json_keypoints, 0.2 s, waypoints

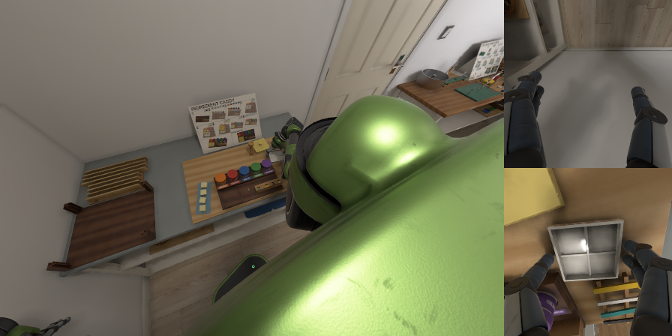R 458 -644 34, 0 0 -100, -54 -84 0, 102, tips 0 -60 146, 12 59 147, -12 59 147. L 407 529 84, 11 8 -99, -86 50 -6, 126, tips 0 75 145, 12 -74 147, -12 -74 147. Base. Head -45 55. Camera 85 -52 871, 40 -40 -82, -70 -71 0
{"right": {"points": [457.6, -643.7, 153.9, 490.5, -591.9, 34.0, 424.9, -695.2, 33.8], "thumb": [0.0, -60.4, 145.6], "index": [11.5, 59.0, 146.9], "middle": [-11.5, 59.2, 146.9]}, "left": {"points": [393.4, 519.0, 203.2, 343.8, 565.4, 80.2, 470.0, 492.2, 88.6], "thumb": [0.0, 75.2, 145.4], "index": [11.5, -74.1, 146.5], "middle": [-11.5, -74.1, 146.5]}, "base": [0.0, 0.0, 0.000], "head": [-0.780, 0.964]}

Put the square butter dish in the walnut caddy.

{"right": {"points": [457.1, -643.2, 151.8, 490.2, -591.4, 31.8, 424.3, -695.1, 31.8], "thumb": [0.0, -60.9, 145.6], "index": [11.5, 59.4, 146.8], "middle": [-11.5, 59.0, 146.8]}}
